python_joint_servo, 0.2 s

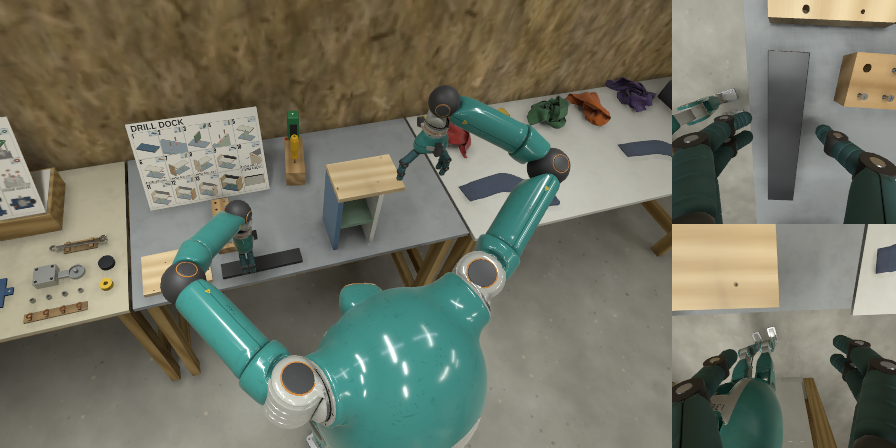R joints 106 94 -68 109 -62 107 -31, 353 -343 384, -1 1 -100, -26 -97 0, 104, tips 0 -61 146, 12 61 146, -12 60 147. L joints 93 40 -96 75 -81 69 36, 531 126 61, 0 0 -100, 96 -27 0, 70, tips 0 44 145, 12 -43 147, -12 -43 147. Torso joints 485. Base. Camera -170 329 1235, 47 -36 -81, -53 -84 7
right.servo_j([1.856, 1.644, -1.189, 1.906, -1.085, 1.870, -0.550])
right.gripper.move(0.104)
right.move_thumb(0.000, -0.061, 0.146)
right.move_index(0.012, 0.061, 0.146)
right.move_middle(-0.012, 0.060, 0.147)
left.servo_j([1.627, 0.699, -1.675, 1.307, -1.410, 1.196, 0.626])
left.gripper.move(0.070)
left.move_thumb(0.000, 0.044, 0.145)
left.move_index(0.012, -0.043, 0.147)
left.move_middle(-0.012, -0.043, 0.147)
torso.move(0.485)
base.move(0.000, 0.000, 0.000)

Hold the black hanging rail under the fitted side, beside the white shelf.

right.gripper.move(0.082)
right.move_thumb(0.000, -0.050, 0.146)
right.move_index(0.012, 0.048, 0.146)
right.move_middle(-0.012, 0.049, 0.147)
left.servo_j([1.604, 0.681, -1.681, 1.278, -1.421, 1.178, 0.614])
